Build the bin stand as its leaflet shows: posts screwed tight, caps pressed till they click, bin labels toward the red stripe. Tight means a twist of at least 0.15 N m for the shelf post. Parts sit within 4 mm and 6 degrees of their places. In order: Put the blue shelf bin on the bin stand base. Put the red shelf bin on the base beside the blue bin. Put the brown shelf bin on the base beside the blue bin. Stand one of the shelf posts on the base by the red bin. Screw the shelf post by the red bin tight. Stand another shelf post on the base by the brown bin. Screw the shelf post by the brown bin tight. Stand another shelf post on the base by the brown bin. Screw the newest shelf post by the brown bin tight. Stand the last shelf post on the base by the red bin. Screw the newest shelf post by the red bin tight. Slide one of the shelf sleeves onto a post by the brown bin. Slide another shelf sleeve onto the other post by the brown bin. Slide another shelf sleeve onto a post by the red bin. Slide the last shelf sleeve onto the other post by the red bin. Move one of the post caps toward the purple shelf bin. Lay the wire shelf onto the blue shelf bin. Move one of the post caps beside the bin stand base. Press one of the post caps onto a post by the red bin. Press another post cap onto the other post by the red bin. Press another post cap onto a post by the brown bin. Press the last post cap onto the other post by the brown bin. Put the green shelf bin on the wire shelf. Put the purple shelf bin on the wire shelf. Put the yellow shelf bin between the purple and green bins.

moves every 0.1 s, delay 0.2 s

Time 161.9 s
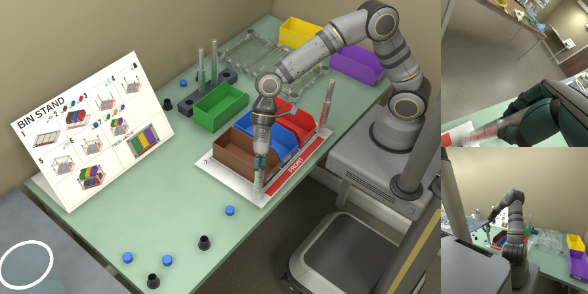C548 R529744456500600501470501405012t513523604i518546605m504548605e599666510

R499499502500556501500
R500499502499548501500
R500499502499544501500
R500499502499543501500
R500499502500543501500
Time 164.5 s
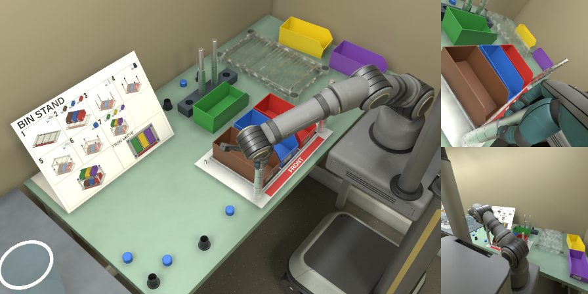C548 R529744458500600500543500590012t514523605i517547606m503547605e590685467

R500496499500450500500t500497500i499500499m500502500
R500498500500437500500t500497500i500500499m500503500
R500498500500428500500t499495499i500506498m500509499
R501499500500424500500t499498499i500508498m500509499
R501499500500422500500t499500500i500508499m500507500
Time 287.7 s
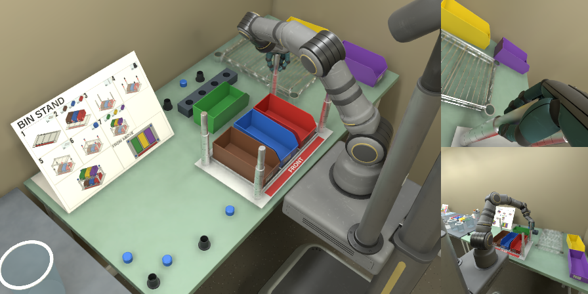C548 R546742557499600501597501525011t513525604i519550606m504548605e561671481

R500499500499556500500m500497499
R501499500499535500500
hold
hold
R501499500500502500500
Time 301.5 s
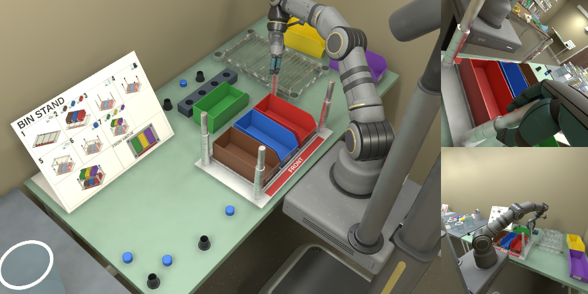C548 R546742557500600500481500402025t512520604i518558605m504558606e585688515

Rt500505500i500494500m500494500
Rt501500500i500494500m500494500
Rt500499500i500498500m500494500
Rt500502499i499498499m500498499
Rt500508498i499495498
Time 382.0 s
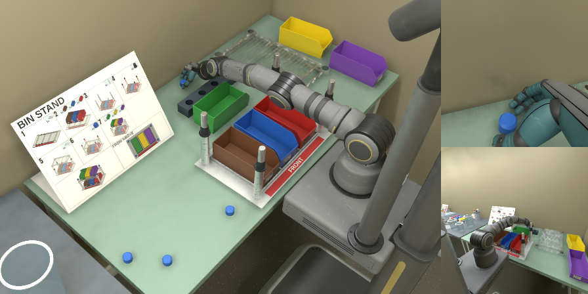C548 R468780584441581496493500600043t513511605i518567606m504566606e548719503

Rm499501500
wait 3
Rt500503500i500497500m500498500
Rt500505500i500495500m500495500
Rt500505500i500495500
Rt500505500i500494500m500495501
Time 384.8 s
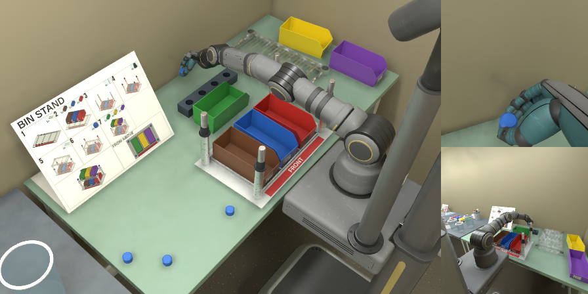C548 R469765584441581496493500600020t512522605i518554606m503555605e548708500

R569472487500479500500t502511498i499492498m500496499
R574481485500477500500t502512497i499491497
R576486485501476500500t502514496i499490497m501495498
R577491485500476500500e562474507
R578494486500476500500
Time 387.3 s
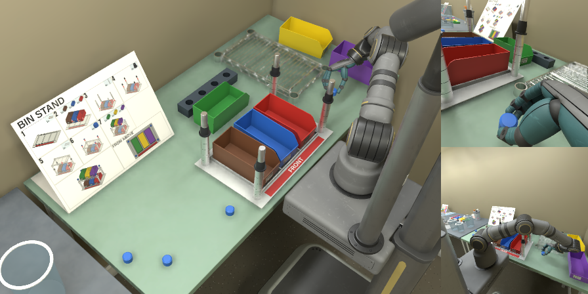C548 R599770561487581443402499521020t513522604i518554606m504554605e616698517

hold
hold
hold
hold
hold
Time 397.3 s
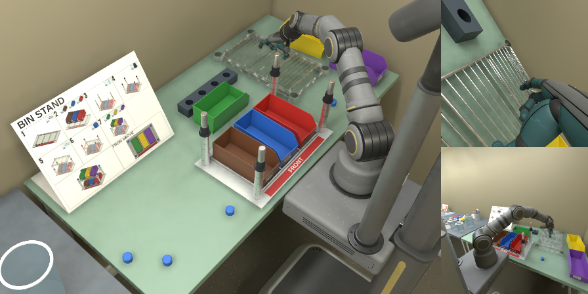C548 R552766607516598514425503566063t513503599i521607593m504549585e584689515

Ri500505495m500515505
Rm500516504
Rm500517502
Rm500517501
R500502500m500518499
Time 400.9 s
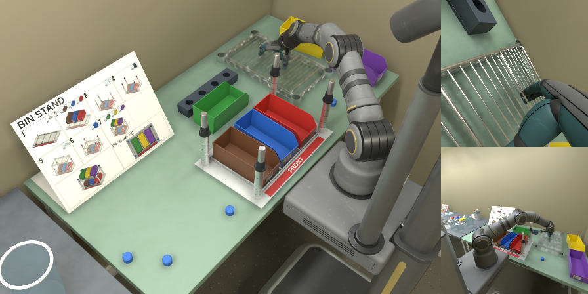C548 R551776608513598515419502559081t519485598i511598598m499595601e585697519

hold
hold
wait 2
R497502502501499502500
R497499502500499502500
R498493503498499503500
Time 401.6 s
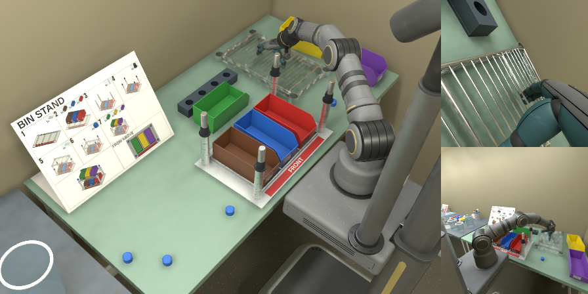C548 R549776610512598515416502555081t524485598i511597598m498593601e586701520

R498487503496498504500
R499480503
R500474502498499503500
R500472501
R500471500499500501500
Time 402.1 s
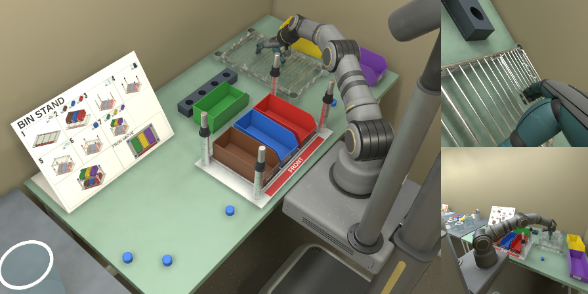C548 R548774610509599511415502553081t524485598i511597598m498594601e586703521

R500475500
R500480499
R500487499
hold
hold
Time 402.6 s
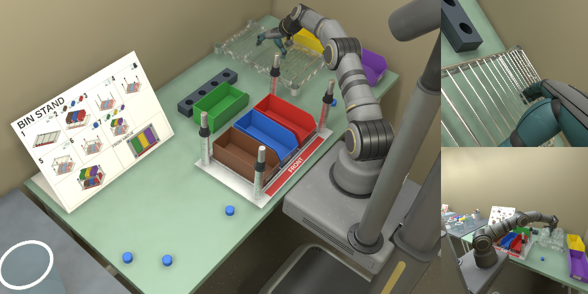C548 R548765611507599509415501553081t524485598i511597598m498594601e586700520

hold
hold
hold
hold
R501497499
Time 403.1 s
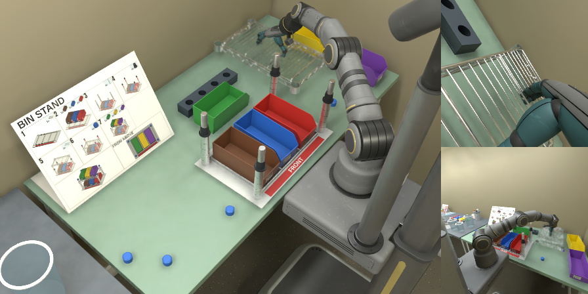C548 R549764611507599509415501553081t524485598i511597598m498594601e586700520

hold
hold
hold
R500495499
R500492499
R500487499
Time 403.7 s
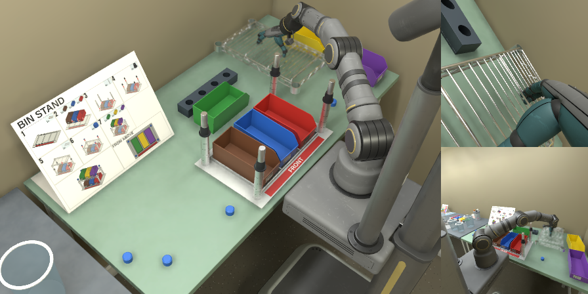C548 R549764611507599509415501553081t524485598i511597598m498594601e586700520

R500483499
R500478499
R500474499
R500469499
R500464499
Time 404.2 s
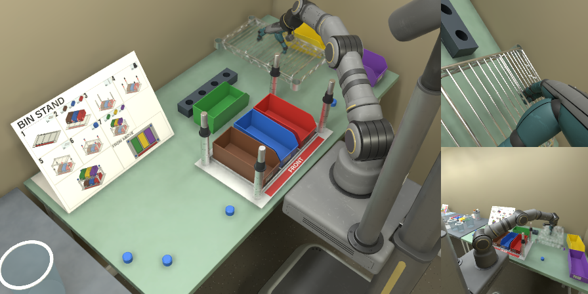C548 R549759611507599509415501553081t524485598i511597598m498594601e586698520

R500459499
R500455497500499500500
R500450494500498500500
R499446490500496500500
R499444483500493500500
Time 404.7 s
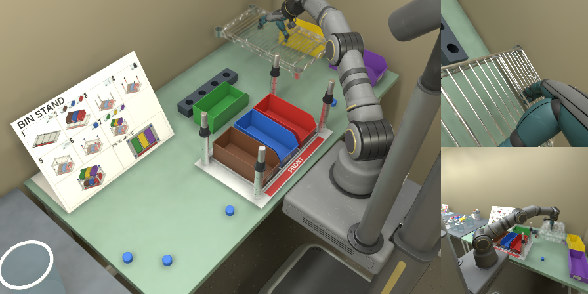C548 R549745610507599509415501553081t524485598i511597598m498594601e586695518

R498441477500490500500
R498443468500487500500
R497446461500484500500
R496451455500481500500
R495457451500479500500
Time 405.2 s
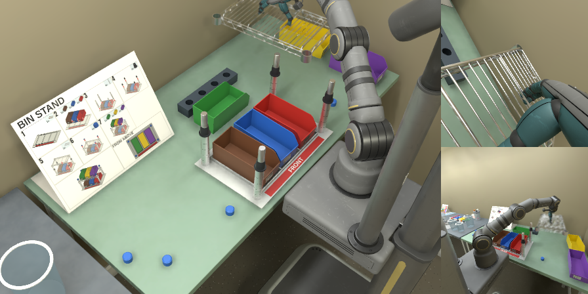C548 R548725603506599510410501543081t524485598i511597598m498594601e587687514

R495464449500478500500
R495470448500478500500
R495475448500477500500e505472469
R496479448500477500500
R495482448499477500500
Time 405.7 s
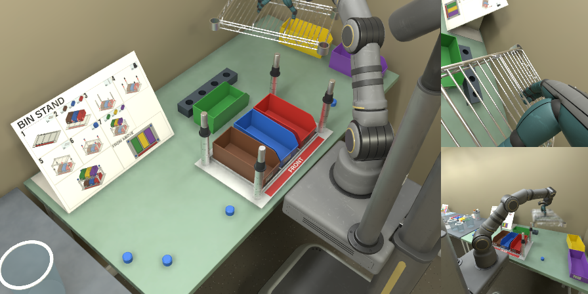C548 R546710585503599512401501517081t524485598i511597598m498594601e591673504

R496484448499477500500
R495486448499478500500
R495489448499478500500
R495490448500478500500
R495492449500477500500
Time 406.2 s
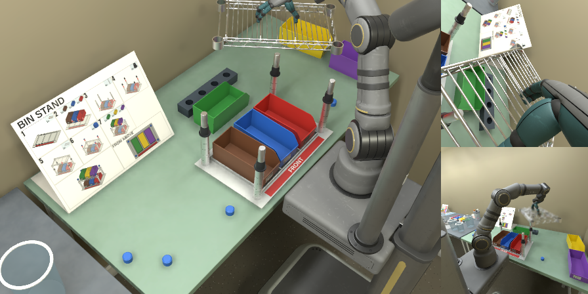C548 R544704565499599513401501486081t524485598i511597598m498594601e592665492

R496493449500477500500
R495495449499477500500
R495496449499477499500
R495496449499477499500
R495497449499477500500
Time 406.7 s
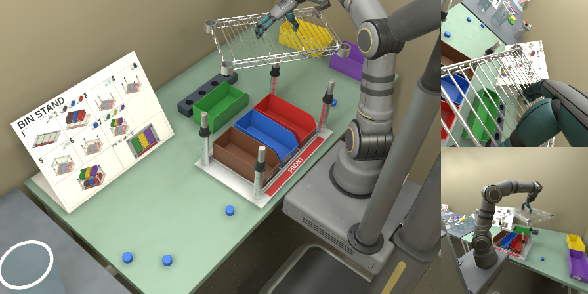C548 R542702545496599513409501458081t524485598i511597598m498594601e593659481

R496498449499478500500
R496501449499478500500
R496504449500478500500
R495510449500477500500
R495516451500478500500
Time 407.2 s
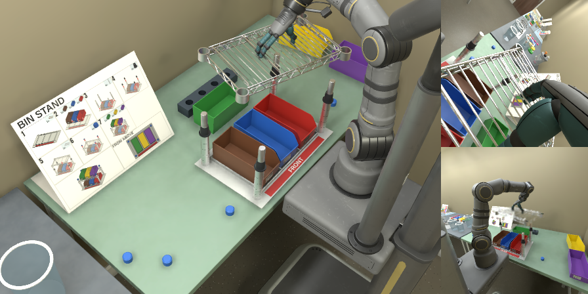C548 R540702525493599510426502433081t524485598i511597598m498594601e593657471

R496524458499481500500
R497529466499485500500
R499530478499490500500
R500526487500494500500
R500517495
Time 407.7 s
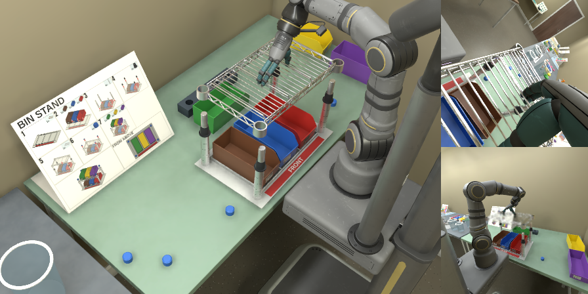C548 R538711508490599508446501416081t524485598i511597598m498594601e594656462

R500508498
hold
hold
hold
hold
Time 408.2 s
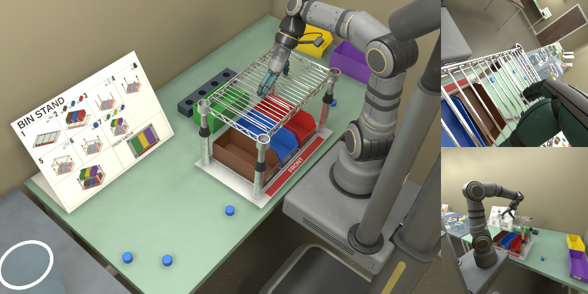C548 R538717506490599508449502414081t524485598i511597598m498594601e594656461

hold
R501497501
R501497502
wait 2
R500498501
hold
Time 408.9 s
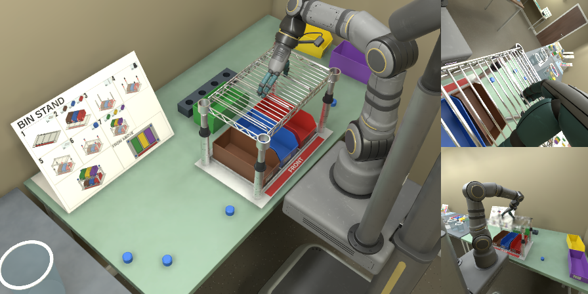C548 R538717506490599508449502414081t524485598i511597598m498594601e594656461

hold
R500499501500500499500
R500501501499500498500
R500502501
R500503501
R500504501
R500505501
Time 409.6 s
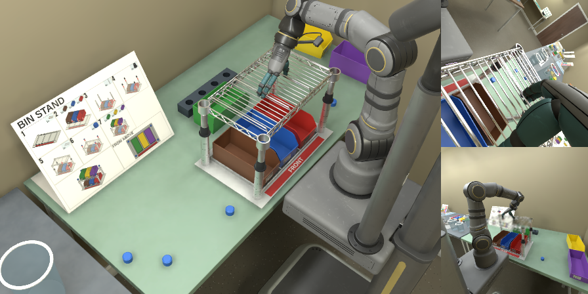C548 R538717506491599507449502414081t524485598i511597598m498594601e593656462

R500505501
R501505500
R501505500
R501506500
hold
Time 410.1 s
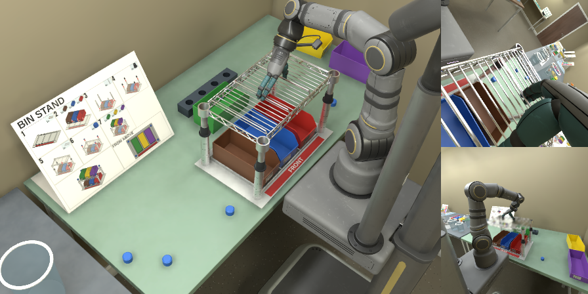C548 R538720507492599507449502414081t524485598i511597598m498594601e593656463

R500502501
hold
hold
hold
R500503500
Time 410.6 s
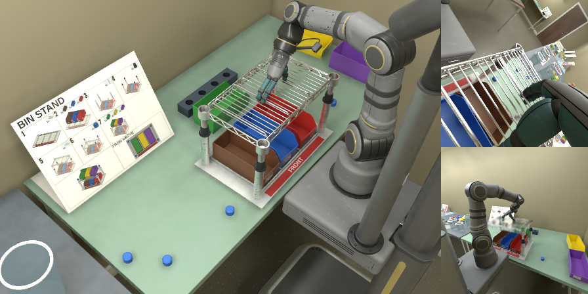C548 R538722507492599507449502414081t524485598i511597598m498594601e593656464

R500508500
R500514500
R501518500
R501520500
R501521500
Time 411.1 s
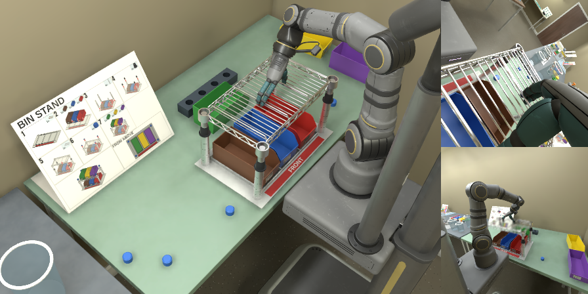C548 R538726507492599507449502414081t524485598i511597598m498594601e593656464

R500520500
R500519501
R500517501
R501514500
R501511500
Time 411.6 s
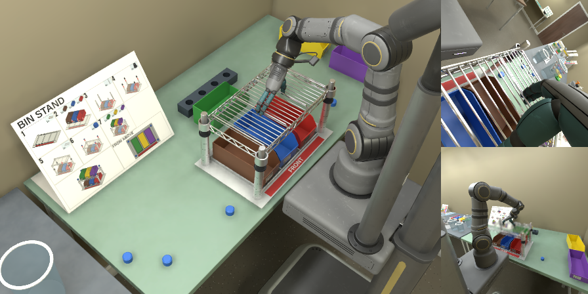C548 R538734507492599507449502414081t524485598i511597598m498594601e592656467

R501508500
hold
hold
hold
Rt496507502i501497502m506447477
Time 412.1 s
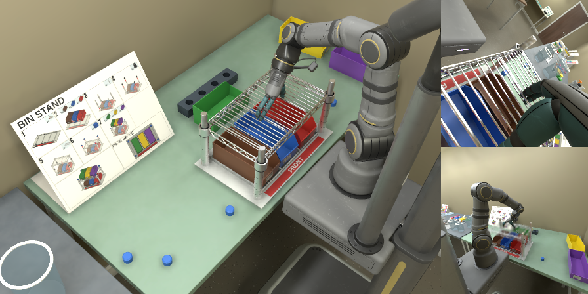C548 R538739507492599507449502414081t524485598i511598598m498594601e592657470

Rt499501501i501501500m503478499
Rm501502500
Ri502501500m501502500
Ri501501500m501502500
Ri501501499m501502499
Rt499501500i501501499m501502499
hold
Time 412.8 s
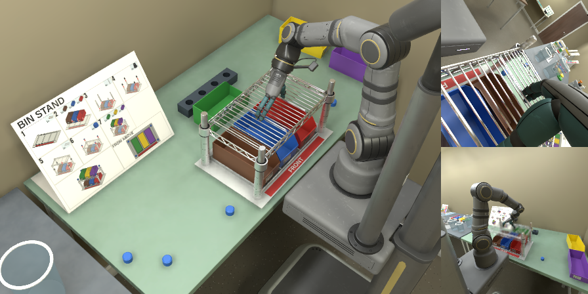C548 R538739507492599507449502414081t524484598i512601597m499597600e592657469

R499500500m499502499
R499502500i501501499m499502499
Rm499502499
Rm500502499
Ri500502499
Ri500502499
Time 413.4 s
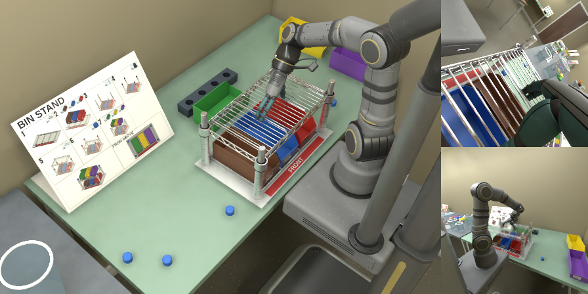C548 R538739507491599507449502414081t524484597i514603596m499601598e592657470

Ri500509493m500506500
R499499500
R499497500m500506500
R499494500m499505499
R500490500
R500485501
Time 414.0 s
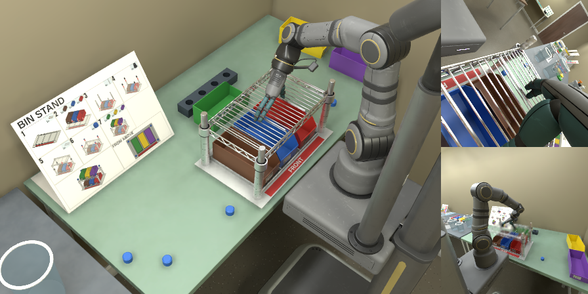C548 R538739507492599507449502414081t524483597i514612589m499608598e592657470

R500480501t500502500
R500473501i501500501m501501500
R500469501i504500501m503501501
R500475501i505500502m504501501
R500485501i505500501m504500501
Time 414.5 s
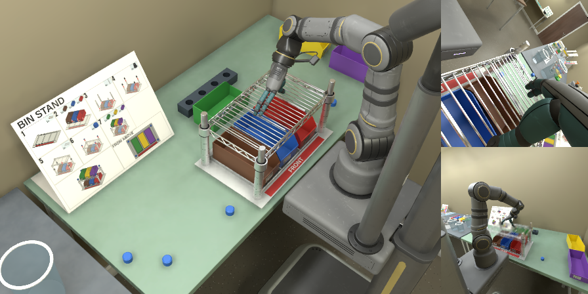C548 R538732507491599507449502414081t524484598i514612589m498611597e592656467

Ri503499501m503500501
Ri502499501
hold
hold
Rt500501501i500499502
Rt498500502i499494505m500496502
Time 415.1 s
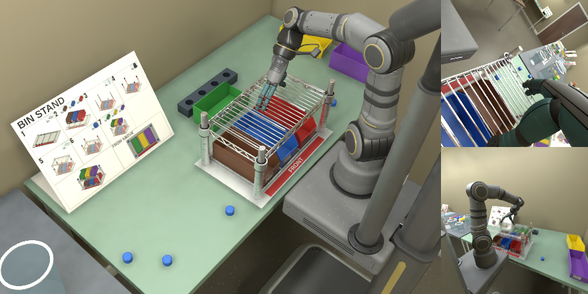C548 R538727507492599507449502414081t524484598i520612590m503612598e593656465

Rt495500503i498487509m500489505
Rt492503504i498485510m500482506
Rt492504503i498484509m500485505
Rm500489503
Rt496502501i499492503m500493501
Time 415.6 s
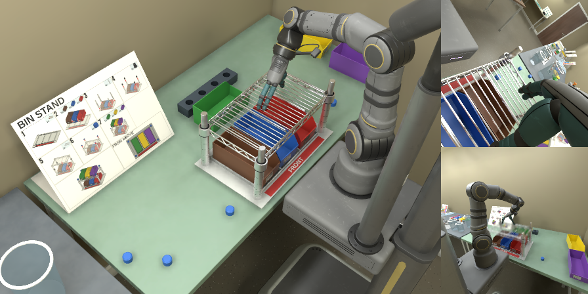C548 R538727507492599507449502414081t518487602i519599600m503599604e593656465

hold
hold
R493499494500501500500t499509501i500492501m500495500
R486499486500503499500t500512501i500487501m500490500
R474499474500506499500t500513501i500484501m500488500
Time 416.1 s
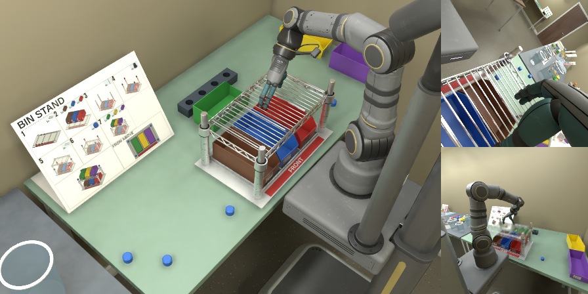C548 R538727507492599507449502414081t513490603i517588604m504590605e593656465

R464500464499508499500t500512500i500486500m500488500
R454501454499510499500t500512500i500494500m500488500
R447501447498511499500t500505500i500495500m500489500
R444502442498512499500t500505500i500497500m500495500
R442503440498512499500t500499500i500499500
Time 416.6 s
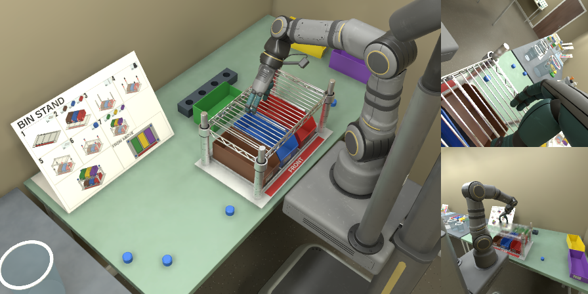C548 R526727495494600507442502419051t513508605i517570605m504573605e593656461

R441504439498512500500t500509499i500494500m500499500
R441505439498512500500t500501500i500499500m500498500
R440505439498512500500t500507500i500495500m500497500
R440506439498513500500t500498500i500501500m500498500
R440507439498513500500
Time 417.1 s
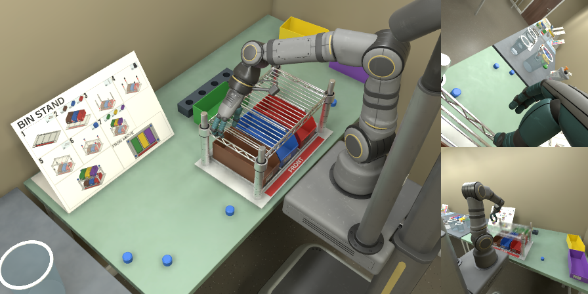C548 R504729472497600506430502429041t513513604i517566605m504568605e591656461

R440509439498513501500
R440511439498512501500
R440513439498512501500
R441516440498512501500
R441519441498512501500
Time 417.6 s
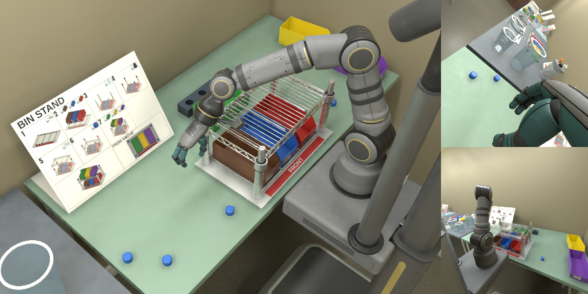C548 R481732448500600504419502442042t513512604i517566605m504567605e577659470

R442524442498512501500
R444528443498512501500
R446534444499512501500
R449539447499511501500
R455545453499510501500
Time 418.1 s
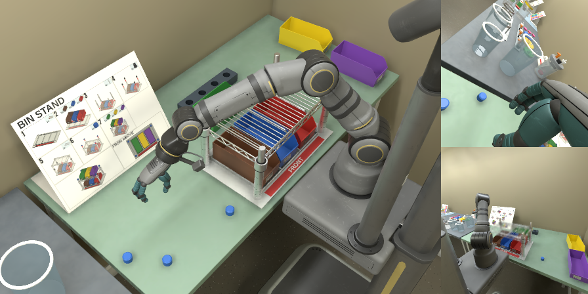C548 R459740425501600501411501455042t513512604i517566605m504567605e555671463

R462548461500508501500
R472549472500506501500
R481547481500504501500
R488541490500503502500
R493532495
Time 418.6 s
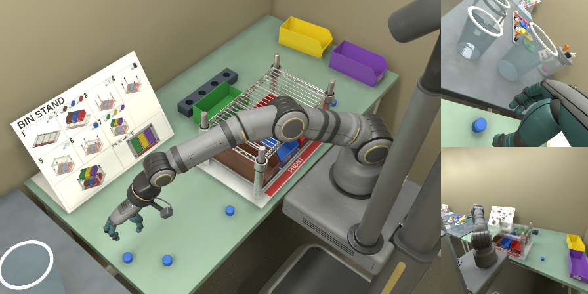C548 R443757409502600500406502466042t513512604i517566605m504567605e539692448

R497521498500501501500
hold
hold
hold
hold
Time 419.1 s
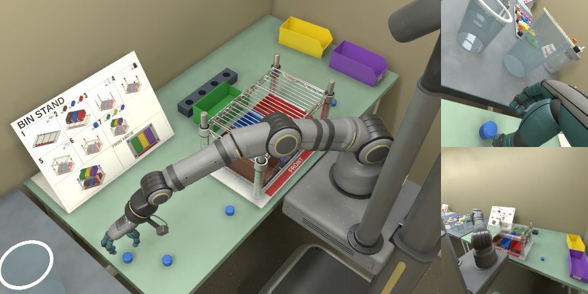C548 R440768406500600500405500468042t513512604i517566605m504567605e536702444

R501508502
R501516502
R501523502
R500524502
R501522501
R501518501
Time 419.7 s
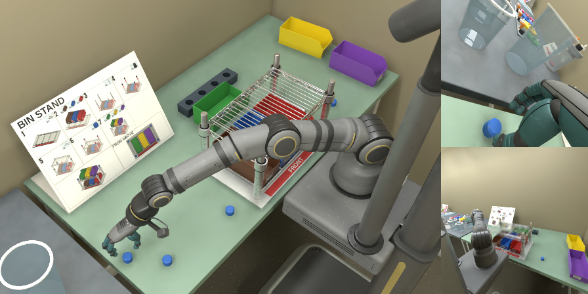C548 R441771407500600500405500468042t513512604i517566605m504567605e536704444

R501514501
R501510501
R500505501
hold
hold
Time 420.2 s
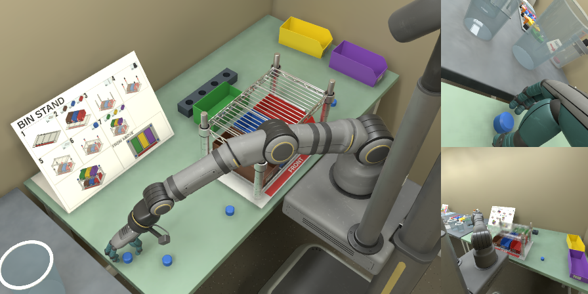C548 R441779407500600500405500468042t513512604i517566605m504567605e535708444

hold
Rt500503500i500497500m500497500
Rt500505500i500495500m500495500
Rm500495500
Rt500504500i500495500m500495500
Rt500504500i500495500m500495500
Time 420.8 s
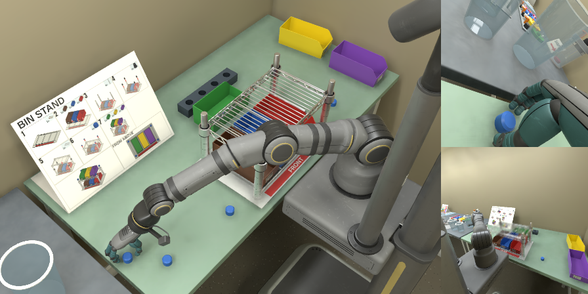C548 R441779407500600500405500468038t513514604i517564605m504564605e535708444

Rt500504500m500495500
Rt500504500i500495500m500495500
Rt500504500i500495500m500495500
Rt500504500m500495500
Rt500499500i501500500m500495500
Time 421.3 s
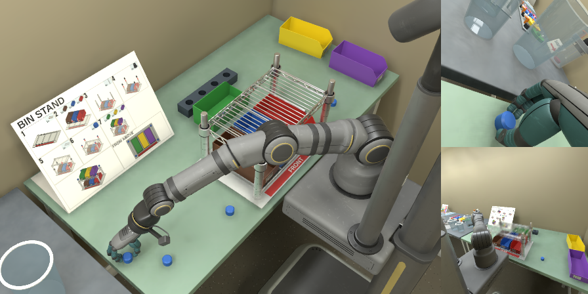C548 R441779407500600500405500468025t513519604i517557605m504557605e535708444

Rm500497500
Rt500508499i500494499m500498499
Rt501517496i499490497m500497498
Rt500514497i499492498m500498498
Rt501514496i500492497m500497498
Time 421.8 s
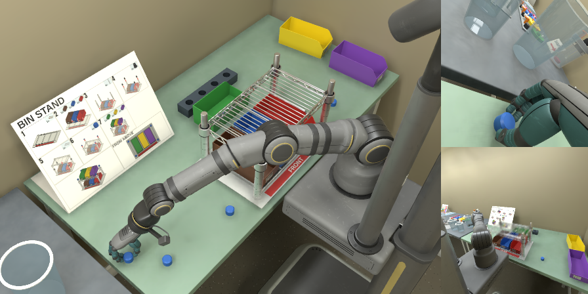C548 R441779407500600500405500468022t513519605i518555605m504553606e535708444

R501493501t501514496i500491497m500496498
R501485501
R501472501
R501460503
R503446506500501500500
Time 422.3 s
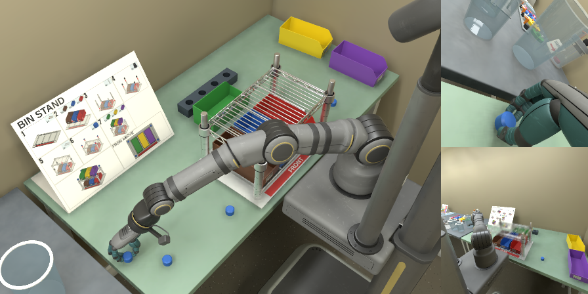C548 R441778407500600500405500468019t513522604i518554605m503553605e535707444

R506435510500503500500
R511428517500505500500
R515425523500507500500t501514496i499490497
R520427532500508500500t501516495i499488496m501495498
R525431539500510500500t502518495i499487496m501494498
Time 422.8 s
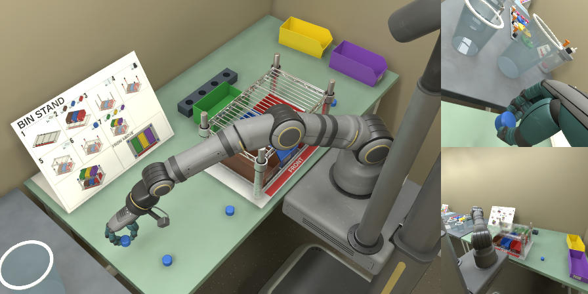C548 R442758409500600500405500470019t513522604i518554605m503553605e538695446

R529438548500513500500t502519494
R533445554500515499500
R536453560500516499500
R539460563500517499500
R541467566500518500500
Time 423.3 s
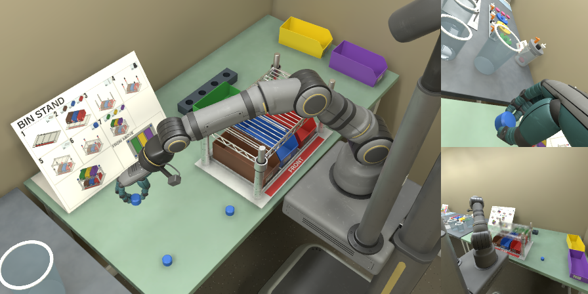C548 R451732424499600500401499484019t513522604i518554605m504553605e552674452

R542472569500519500500
R542478570500519499500
R542483572500519499500
R543487572500520499500
R543491572500520499500
